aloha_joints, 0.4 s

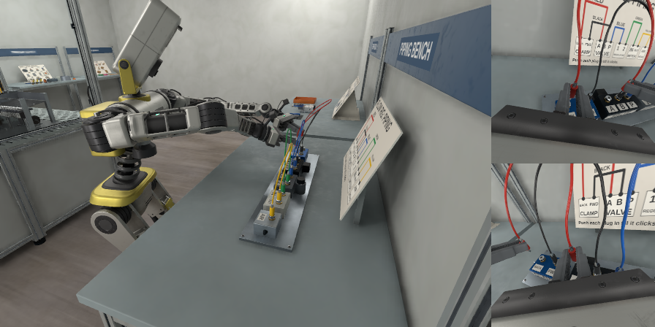R joints 97 -10 -115 71 27 -60 105, 614 141 137, 92 19 -34, 19 -98 -1, 13. L joints 61 56 -61 77 113 -28 -43, 653 280 137, 76 -55 -34, -58 -81 0, 12. Torso joints 382. Base. Camera 502 -867 497, -8 91 -42, 100 8 -2
[1.072, 0.979, -1.058, 1.349, 1.976, -0.493, -0.746, 0.11, 1.692, -0.170, -2.011, 1.243, 0.464, -1.050, 1.841, 0.11, 0.382, 0.000, 0.000, 0.000]

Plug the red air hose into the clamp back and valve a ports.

[1.009, 0.907, -1.024, 1.271, 1.997, -0.475, -0.841, 0.00, 1.604, -0.199, -2.037, 1.134, 0.403, -0.995, 1.851, 0.00, 0.382, 0.000, 0.000, 0.000]
